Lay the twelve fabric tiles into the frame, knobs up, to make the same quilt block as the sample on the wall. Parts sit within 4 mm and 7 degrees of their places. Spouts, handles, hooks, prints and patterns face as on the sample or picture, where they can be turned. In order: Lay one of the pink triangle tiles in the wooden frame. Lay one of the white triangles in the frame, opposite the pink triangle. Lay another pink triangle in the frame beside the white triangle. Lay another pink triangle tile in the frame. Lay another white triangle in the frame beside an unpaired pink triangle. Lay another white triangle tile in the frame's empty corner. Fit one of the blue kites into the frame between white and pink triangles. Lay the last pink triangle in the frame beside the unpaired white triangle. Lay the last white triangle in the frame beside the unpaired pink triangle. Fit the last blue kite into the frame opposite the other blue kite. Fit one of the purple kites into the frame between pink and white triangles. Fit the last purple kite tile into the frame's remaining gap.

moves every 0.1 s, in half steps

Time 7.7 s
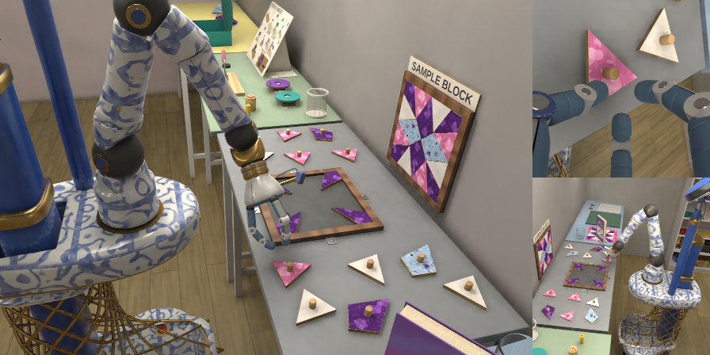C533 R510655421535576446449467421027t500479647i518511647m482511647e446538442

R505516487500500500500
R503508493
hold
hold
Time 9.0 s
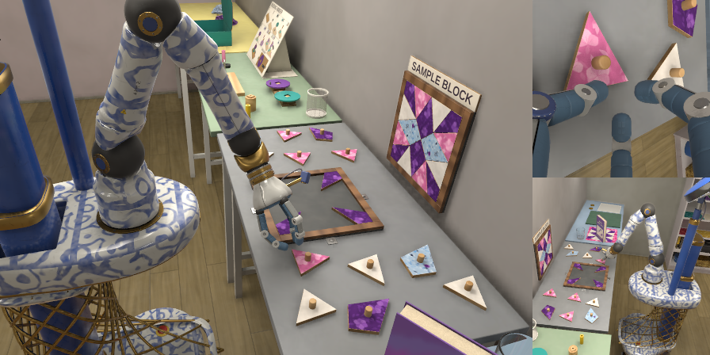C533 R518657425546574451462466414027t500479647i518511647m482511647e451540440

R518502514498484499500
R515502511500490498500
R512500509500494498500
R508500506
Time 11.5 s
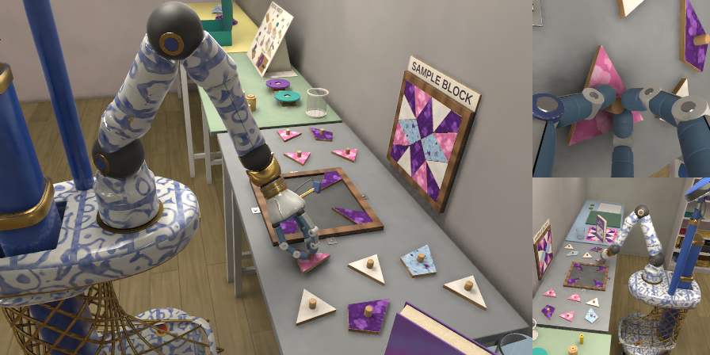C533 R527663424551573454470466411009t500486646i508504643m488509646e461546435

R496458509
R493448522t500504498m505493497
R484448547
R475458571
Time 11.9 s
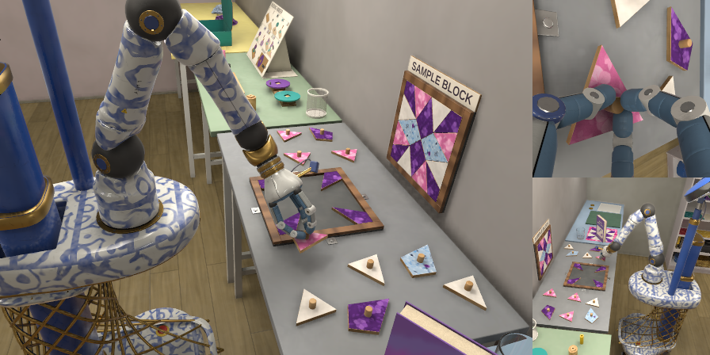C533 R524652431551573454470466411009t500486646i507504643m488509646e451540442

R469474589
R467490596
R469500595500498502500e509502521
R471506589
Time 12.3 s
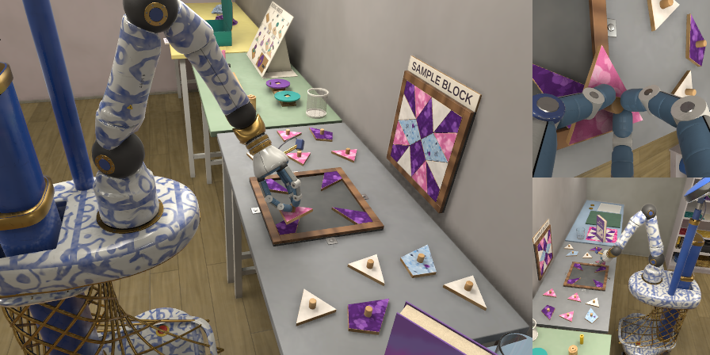C533 R518650452551573455471465411009t500486646i507504643m488509646e448538449

R476514575t500505498m504493497
R479522562
R485528542
R492530527502500500500
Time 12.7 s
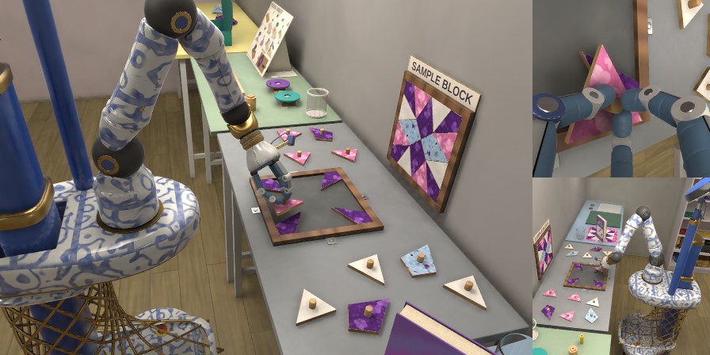C533 R514655464551573455471465411009t500485646i507504643m488508646e456541453

R497526513
R499518504
R498510500
hold
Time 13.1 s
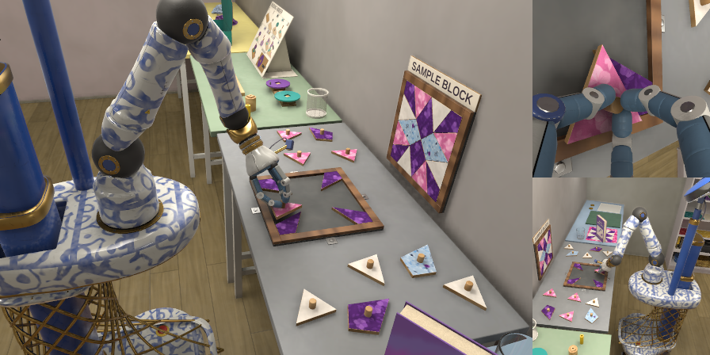C533 R513659465551573455470466411009t500485646i507504643m488508646e461544454

hold
hold
R500506500504502501500m503493497
R500514500510504500500
R500516500
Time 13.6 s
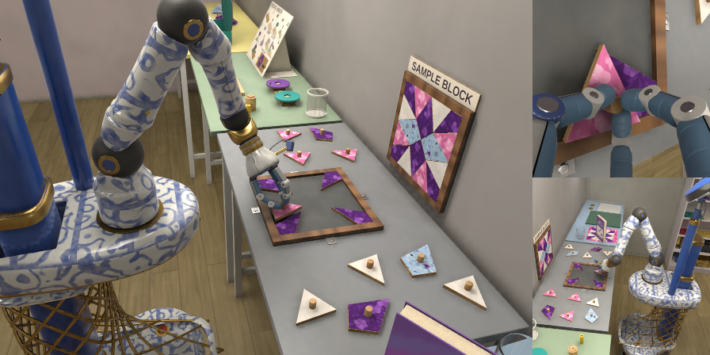C533 R513660465551575457469469410010t500485646i507504643m487508646e461544453

R500514500
R500512500
R499508496
R499506494
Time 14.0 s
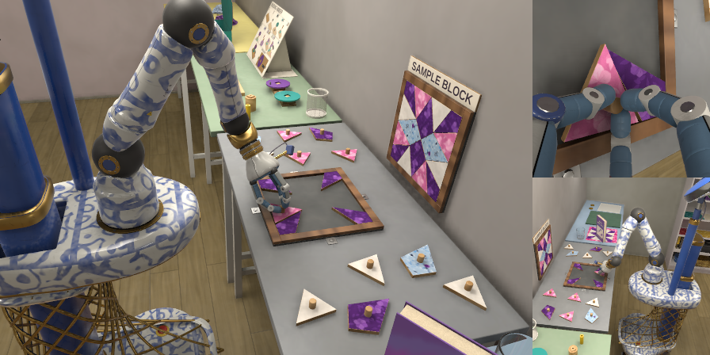C533 R513663465550575458469470410010t500485646i507504643m486507646e464546453

R498504492
hold
hold
hold
Rt500503499m502497499
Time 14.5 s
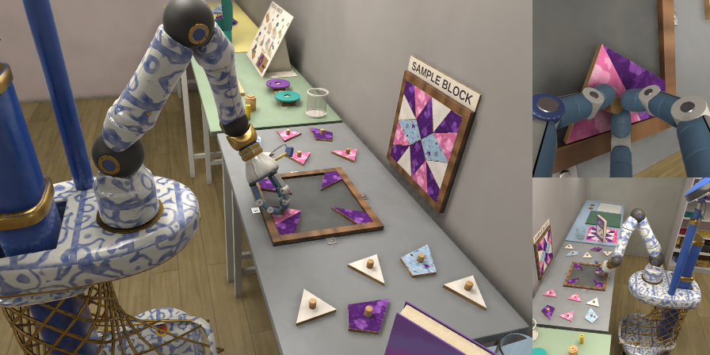C533 R513663464551575458469470410010t500485646i507504643m487507646e464546453

R501502498t500499500m501500500
Ri501501500m499500500
R501498498t500499500i502501500m498501500
R500488498t500498500i503502501m497501500
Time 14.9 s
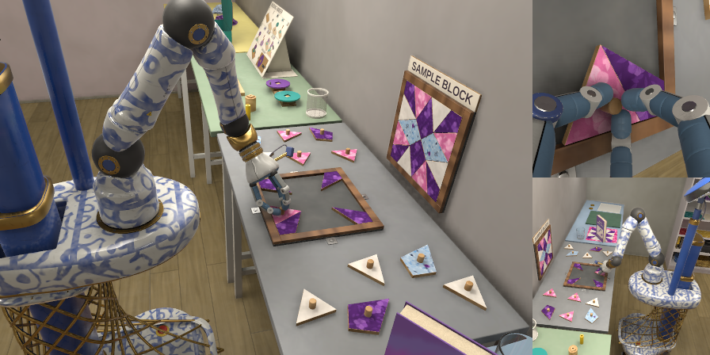C533 R513663464550575458469470410013t500483647i508505643m485509646e464546453

R501474498t500498500m497501500
R508460490500498500500t500497499i503502500m497501499
R518454479500496500500t500497500i506503502m498501500
R530462460498486499500i507504502
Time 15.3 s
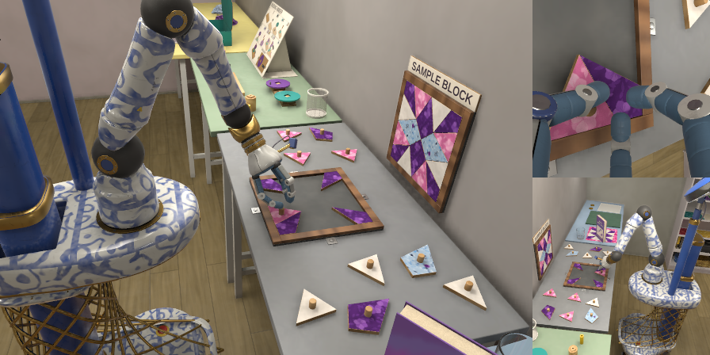C533 R516655460552575459472470409021t500480647i513508644m482510646e455541451

R543472445498474499500i506503502m499501501
R544484441498468499500t500499500i504502502
R542494441497464497500
R544498443497462497500e490500463
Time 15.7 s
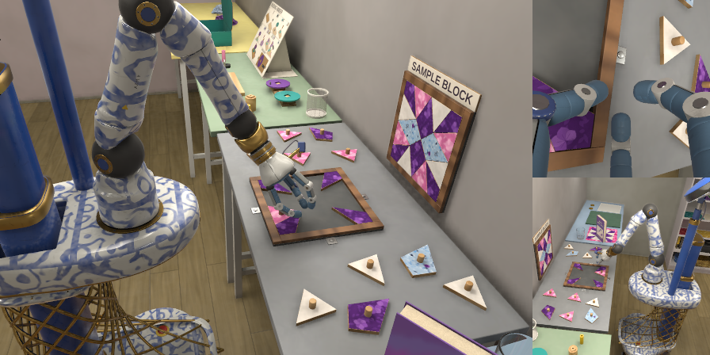C533 R526652448562574472495468405026t500479647i518510647m482510647e447538447

R544498443497464497500e498504455
R542500441497464497500
R542500441497462497500
R542502443497462497500
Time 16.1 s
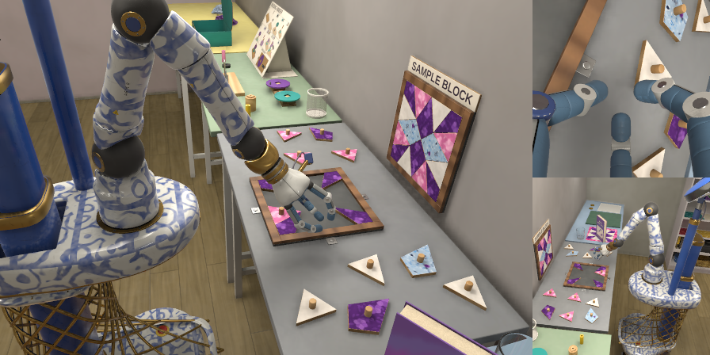C533 R536652435569572489521466408027t500478647i518510647m482510647e447539436

R544502443497464497500
R543500445499466496500
R541500447499466496500
R540504452499472496500
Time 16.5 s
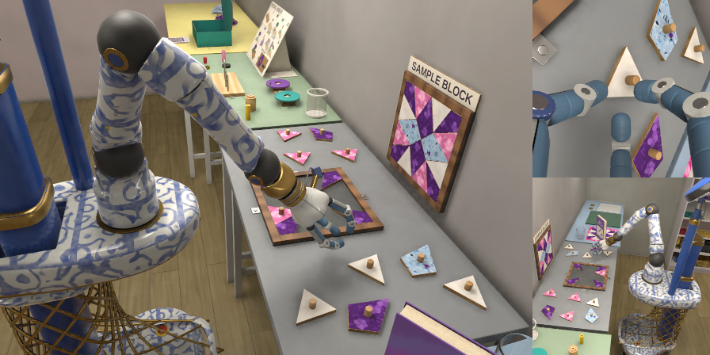C533 R545652424571571506543465417027t500478647i518510647m482510647e447546416

R541508456499478496500
R538516469500484498500
R532522480
R523522493
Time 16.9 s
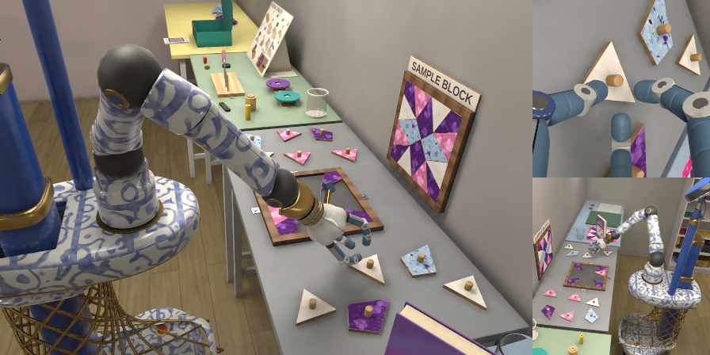C533 R553656418570570513550464421027t500478647i518510647m482510647e449555403

R514518499
R507510503
R500502502500498500500
hold
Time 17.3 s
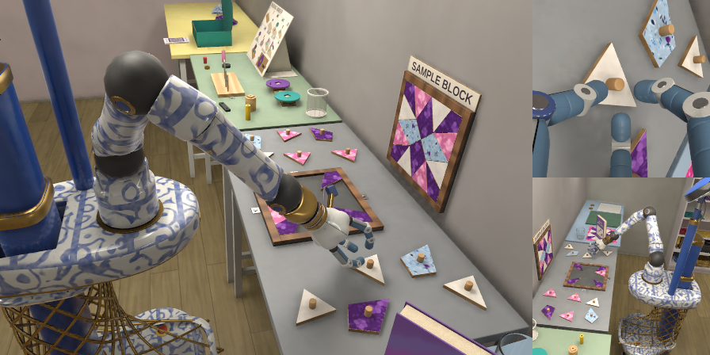C533 R554658418570570513550464422027t500478647i518510647m482510647e452557401

R500500500
R502502500
R511510502
R521518503
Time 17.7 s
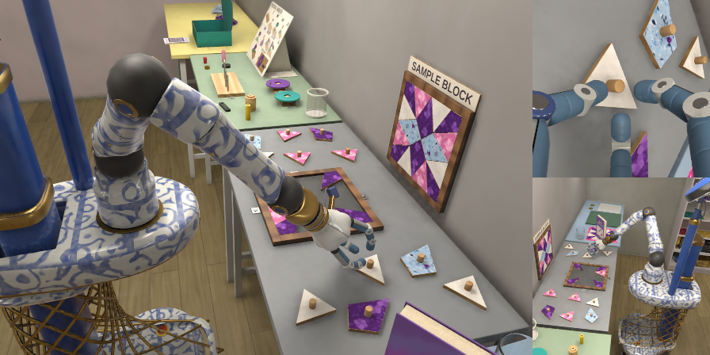C533 R555660418570570513550464422027t500478647i518510647m482510647e453558401

R528524504
R528524504
R523518503
R515514503
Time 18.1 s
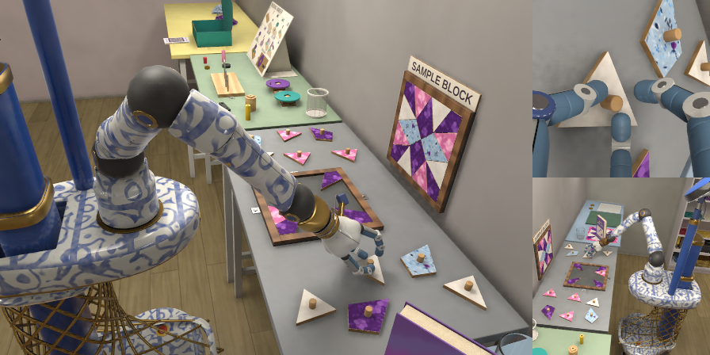C533 R561664419570570513551464422027t500478647i518510647m482510647e459563401

R507506503
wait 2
R500500500t500503500i497499500m503499500
Rt500505500i495497500m505498500
Rt500505500m505497500
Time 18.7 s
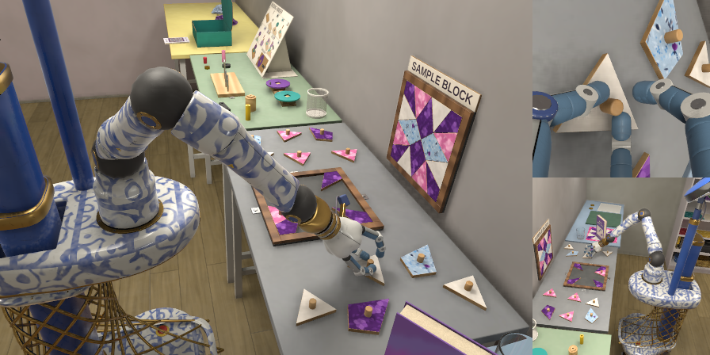C533 R561665419570570513550464422022t500481647i516509647m484510647e460563401

Rt500505500i496498500m504497500
Rt500504499i495497498m505497498
Rt500505497i493496496m507496496
R500498500m507495496
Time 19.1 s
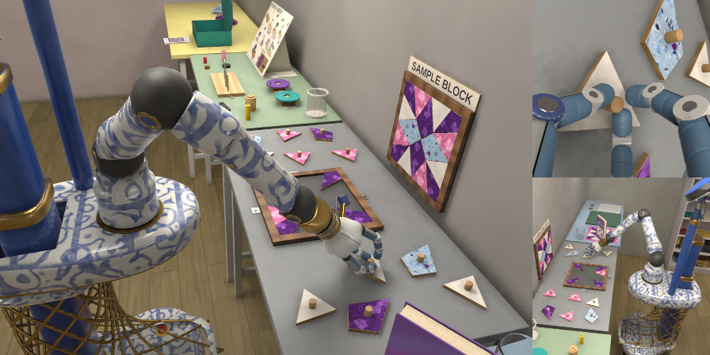C533 R561665419570570513550464422012t500485646i510506645m488509646e460563401

R500486500t500506498i495497498m506494497
R499472502
R496458509
R494450520500502500500m505493497
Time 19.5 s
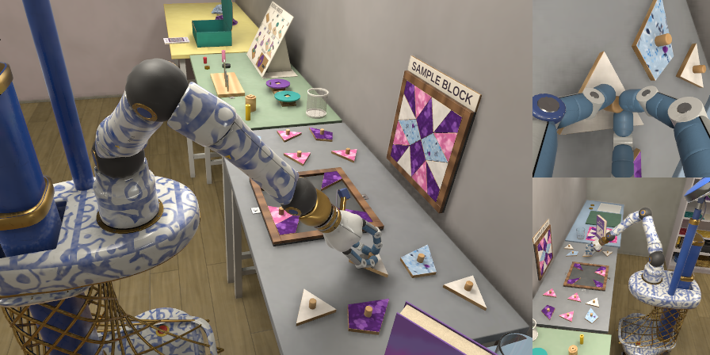C533 R561659420570570513550464422008t500486646i506503643m488509646e458560404

R488450546t500504498i501500500m504493497
R480456572500504500500i502501501m503494498
R476472592502506500500t500503498i503502501m502495498
R474488600502508500500t500503499
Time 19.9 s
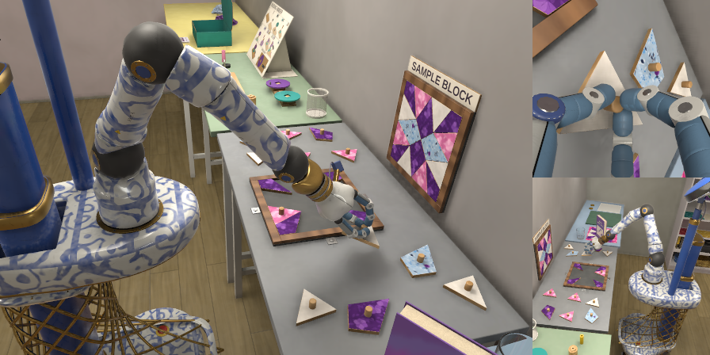C533 R557650435571570511548464420009t500485646i507504644m488508647e456549418

R472496603500508500500i501501501
R473498605500508500500t500505498i498499499m504493497
R472500603500510500500m505493497
R472500603500510500500e499486582
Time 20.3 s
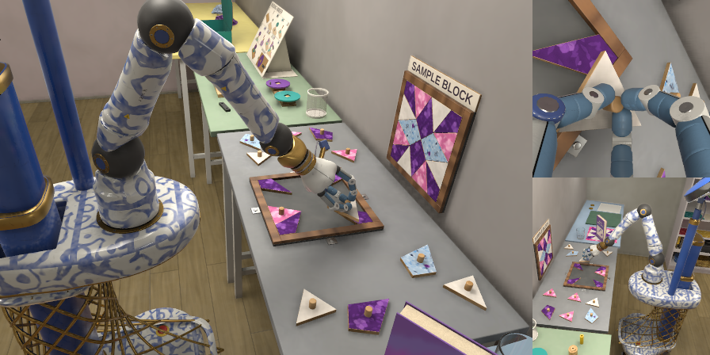C533 R551650457572569506542464417009t500485647i507504644m488508647e457543439

R471500605500508500500m504494497
R470500603500508502500
R470500603500508502500
R470500603500508500500i500500501
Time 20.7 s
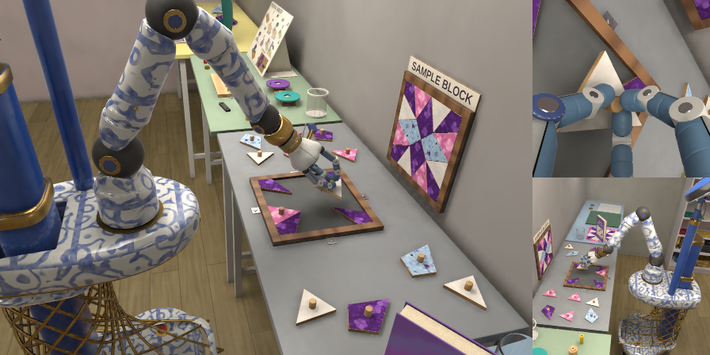C533 R545650480572569501537464414009t500485647i506504643m488508647e456542454

R473504597500508500500
R475506588500506502500
R480512574t500504498i501500500m503495498
R483518559i501501500m502495498
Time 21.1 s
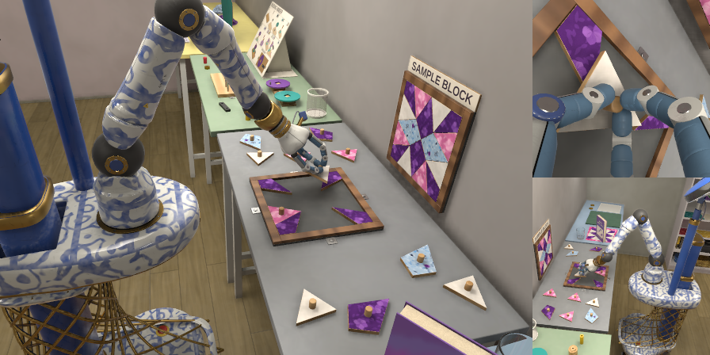C533 R540652499572570498533464413009t500485647i507504644m488508647e459544464

R490526543t500503499i502501501m502496499
R494528526
R497526513t500505498i500500499m504495497
R499518504t500504498i499500499m504495497
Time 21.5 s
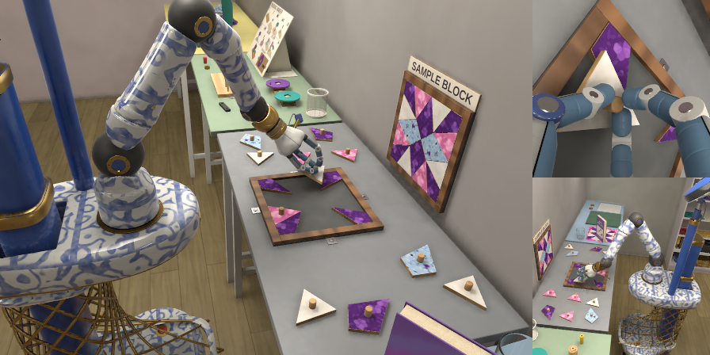C533 R538657505572570498533464413010t500485647i508505645m487508647e464548468

Ri501500500m503496498
R500502500i500500501m503495498
Rt500505498i498499500m505494497
Rt500506498i497498499m506493497
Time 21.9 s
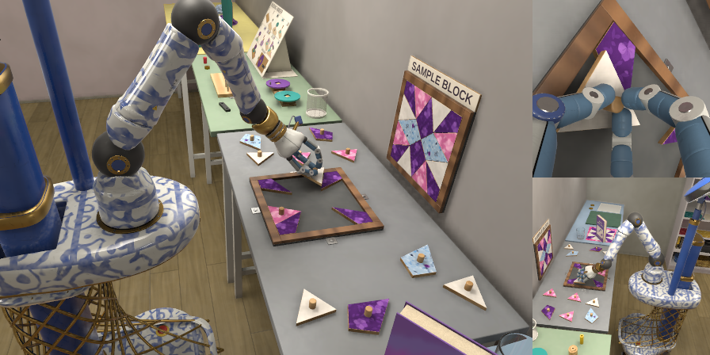C533 R538659506572570498533464413010t500485646i508504645m487508647e465548468

R500500500500502500500t500505498i498499499m505494497
R498508500499506502500t500504498i500500499m504494497
R499516502499506502500t500503499i502501501m503495498
R499516502499504502500i503502502m502496499
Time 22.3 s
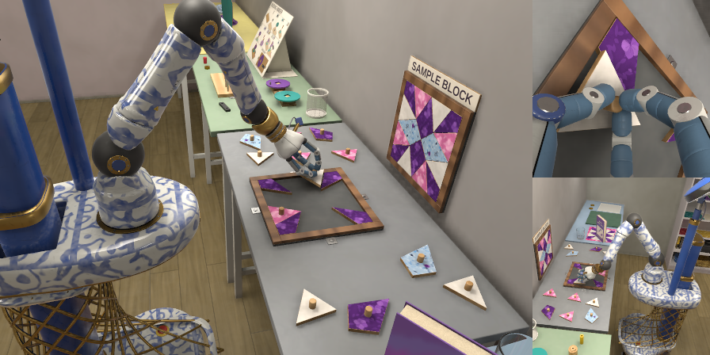C533 R538661506571571496531464412009t500485647i506504644m488508647e466550470

R500514500t500503499
R500512500t500502499i502501501m501497499
R502508501i502501500
R505504503m502498498
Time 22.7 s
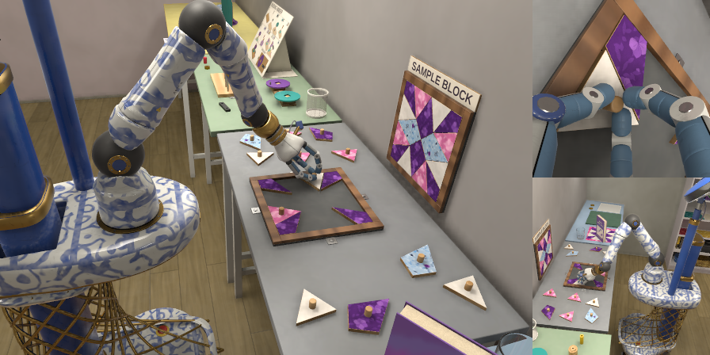C533 R538663506570571495530464412012t500485647i509505646m487508647e468551471

R505504505
hold
Rt500504498i498499499m505495497
Rt500505498i496497498m507493497
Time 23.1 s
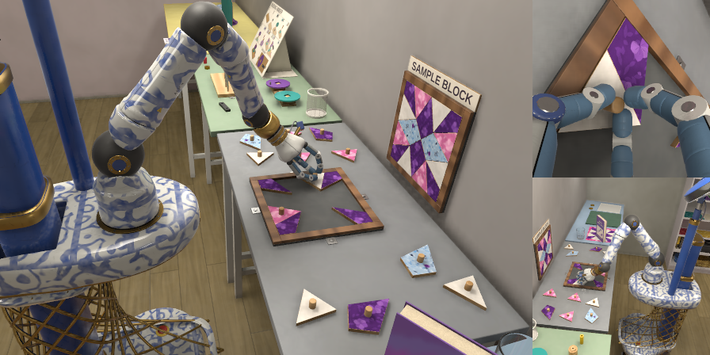C533 R539664507570571495530463412011t500485646i509505645m487508647e468552471

Ri495497498m507493496
Rt500504498i498499499m505495497
Rt500501499i501501500m501499499
R502502500t500499500i503502501m499500500
Rt500498500i504502501m498501500
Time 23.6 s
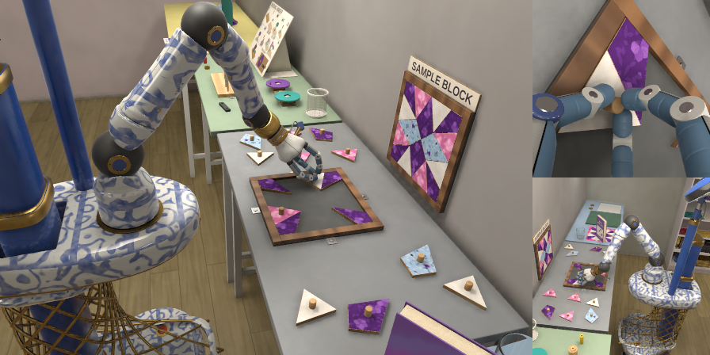C533 R539664507570571495530463412011t500485646i508505644m487509647e469552471

R502498500t500498500i504502501m498501500
R500486500t500497500i504502501m498501500
R500474502t500495500i506504501m496502500
R505462511t500496500i506504501e485484489
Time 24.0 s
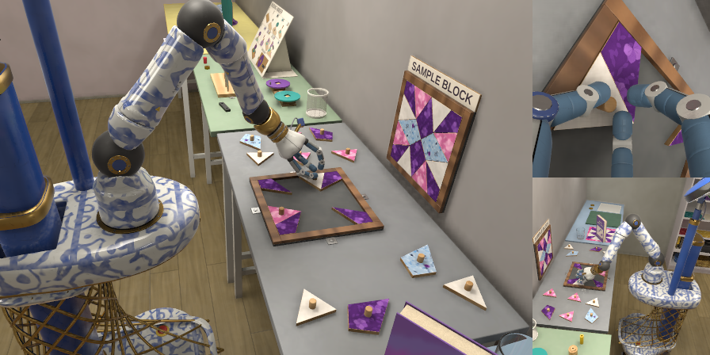C533 R539660507570571495530463412021t500480646i514508645m484511647e467551471

R512454526500498500500i505503501m497500500
R523460548500494500500
R535470570501488498500i502501501
R542484583501484498500
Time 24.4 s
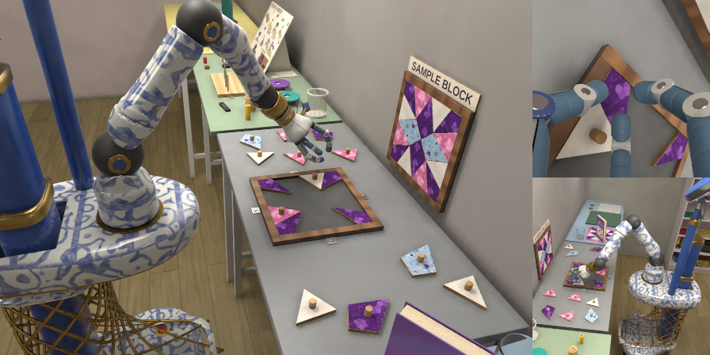C533 R545652519571570499536464414026t500479646i518510646m481510647e466550471

R545494588501482498500
R545500586501484498500
R541502581502484500500
R539504569502486500500
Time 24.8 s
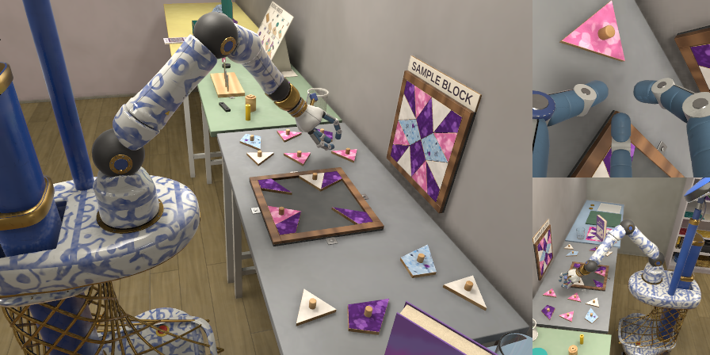C533 R555652538571570508545464418026t500479646i518510647m481510647e473558478

R536508557501488498500
R530516542501492498500
R527522527
R522522513501498498500
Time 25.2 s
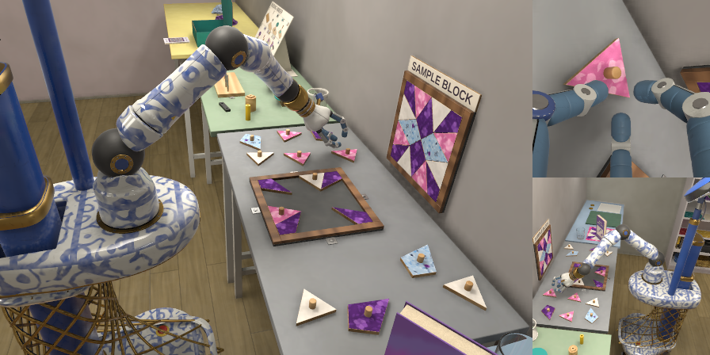C533 R561656546571570512549464420026t500479646i518510647m481510647e479566482

R513518505
R506508501
hold
hold
